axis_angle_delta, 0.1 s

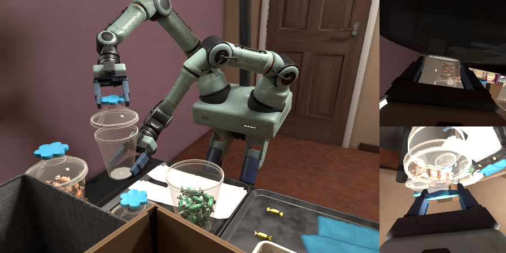R 534 -156 247, 54 54 -64, -71 70 -1, 69. L 518 -159 22, 88 -7 -47, 8 100 0, 87. Camera 1146 466 522, -79 -47 -39, -51 86 -1

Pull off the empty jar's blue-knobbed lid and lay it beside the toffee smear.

right position: 3.3 -1.6 0.2; rotation: -0.24 0.93 -0.27 0.2; gripper: 5.9
left position: -1.3 0.1 0.3; rotation: 0.50 0.86 -0.07 0.1; gripper: 7.7
